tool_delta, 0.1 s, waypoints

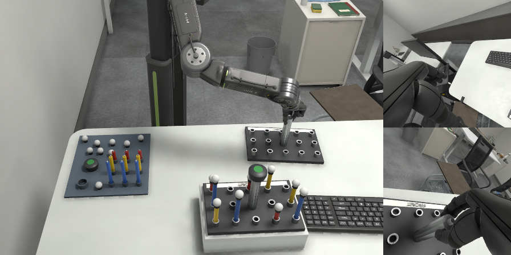R 345 832 1032, -1 100 -1, 66 1 75, 19, tips 13 23 104, 19 56 104, 5 55 104, -8 34 52, -17 33 47. L 464 344 1148, 0 100 0, -89 0 46, 81, tips 13 10 103, 18 -89 104, 3 -90 105, -11 -90 102, -24 -88 86. Base. Camera 957, 0 64 76, 100 -1 0

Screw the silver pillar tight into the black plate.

R498501500499500618486t502528488i498486495m500485494r500500497l500500497 L499500500500500500500 B500500501
